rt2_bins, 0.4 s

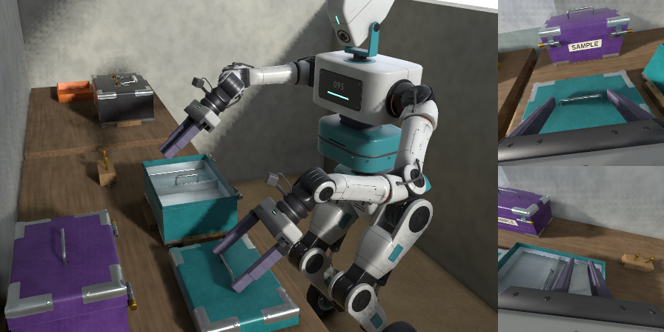R 712 -53 167, 76 -7 -64, -10 -100 -1, 34. L 762 391 64, 76 -16 -63, -20 -98 0, 128. Base. Camera 1209 1209 698, -48 -79 -39, -86 52 1

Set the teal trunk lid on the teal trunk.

0 142 57 131 127 124 150 188 129 128 128 129 128 128 80 128 128 128
